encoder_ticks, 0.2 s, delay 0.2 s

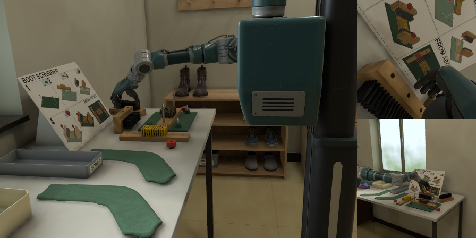R joints 69 73 -74 92 47 -59 18, 587 -474 853, 0 -45 -89, 100 5 -2, 69, tips 15 4 124, 21 89 125, 4 88 125, -13 89 122, -27 87 110. Torso joints 602. Base. Camera 72 806 1176, 22 -94 -27, -97 -22 -5
2833,2879,1201,3098,2587,1381,2257,69,15,4,124,21,89,125,4,88,125,-13,89,122,-27,87,110,602,0,0,2048

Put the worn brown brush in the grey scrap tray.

2813,3042,1240,3106,2913,1444,2096,56,15,12,124,21,83,125,4,86,125,-13,85,122,-27,86,109,601,0,0,2048
